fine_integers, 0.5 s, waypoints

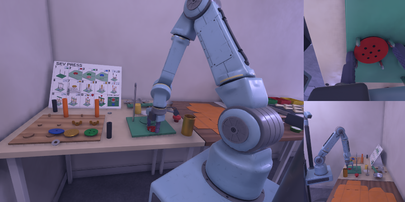R 396 9 26, 1 0 -100, 100 -10 1, 62. Base. Camera -30 418 351, 73 -62 -30, -62 -78 10
39635,947,2650,23207,21067,91,6246,0,0,0

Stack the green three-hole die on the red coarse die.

39565,1278,4758,23212,21057,109,6253,-1,-12,1
